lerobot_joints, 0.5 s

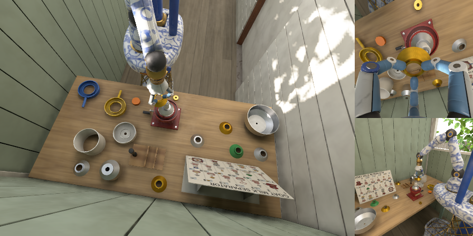R joints -13 18 13 117 -6 46 -10, 417 161 250, 0 -1 -100, 77 64 -1, 35, tips 0 -26 133, 22 12 132, -22 13 132. Torso joints 574. Base. Camera 800 271 942, -39 0 -92, -16 99 6
{"j1.pos": -13.3, "j2.pos": 18.1, "j3.pos": 12.7, "j4.pos": 117.0, "j5.pos": -5.9, "j6.pos": 45.8, "j7.pos": -10.4, "grip.pos": 25, "thumb_x.pos": 0.0, "thumb_y.pos": -26.4, "thumb_z.pos": 132.8, "index_x.pos": 22.3, "index_y.pos": 12.2, "index_z.pos": 132.5, "middle_x.pos": -21.5, "middle_y.pos": 13.5, "middle_z.pos": 132.3, "t1.pos": 573.6, "forward.pos": 0.0, "left.pos": 0.0, "turn_left.pos": 0.0}

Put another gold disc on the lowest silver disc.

{"j1.pos": -17.5, "j2.pos": 19.5, "j3.pos": 13.9, "j4.pos": 115.2, "j5.pos": -6.3, "j6.pos": 46.1, "j7.pos": -5.0, "grip.pos": 15, "thumb_x.pos": 0.0, "thumb_y.pos": -19.0, "thumb_z.pos": 129.2, "index_x.pos": 11.3, "index_y.pos": 7.3, "index_z.pos": 126.5, "middle_x.pos": -12.5, "middle_y.pos": 6.0, "middle_z.pos": 126.3, "t1.pos": 573.6, "forward.pos": 0.0, "left.pos": 0.0, "turn_left.pos": 0.0}
